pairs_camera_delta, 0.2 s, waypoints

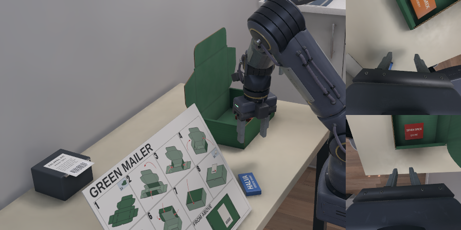R 336 -148 1855, 1 95 33, -87 -15 47, 31. L 219 56 1564, -1 86 51, 91 -21 36, 61. Base. Camera 832, -6 -90 -44

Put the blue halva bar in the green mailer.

R: position x=+0 y=+0 z=+1 rotation rx=+0.1 ry=+0.0 rz=+0.0 | L: position x=-9 y=+34 z=-43 rotation rx=-2.1 ry=+7.6 rz=+1.8 | base forward=+0 left=+0 turn_left=+0.0
